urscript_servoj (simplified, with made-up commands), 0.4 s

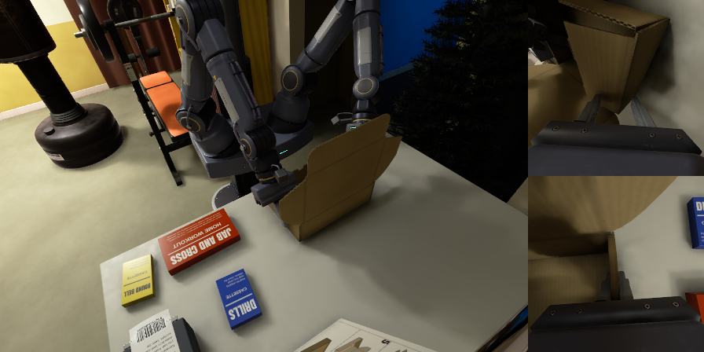R joints -47 38 -40 114 -3 8 11, 520 -116 25, 52 4 -85, 8 -100 0, 9. L joints 21 22 25 119 24 7 -14, 508 120 81, 56 -48 -68, -7 79 -61, 55. Torso joints 361. Base. Camera 905 -318 611, -67 26 -69, 44 89 -9
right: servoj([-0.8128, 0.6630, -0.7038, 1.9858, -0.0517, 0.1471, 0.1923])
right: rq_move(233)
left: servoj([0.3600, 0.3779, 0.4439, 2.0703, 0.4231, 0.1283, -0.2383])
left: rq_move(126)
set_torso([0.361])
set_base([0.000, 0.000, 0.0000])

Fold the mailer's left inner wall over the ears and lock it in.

right: servoj([-0.8268, 0.6818, -0.7142, 2.0052, -0.0459, 0.0860, 0.2039])
right: rq_move(239)
left: servoj([-0.3266, 0.3857, -0.2003, 2.0409, 0.0286, 0.1543, 0.2239])
set_base([0.000, 0.000, 0.0005])
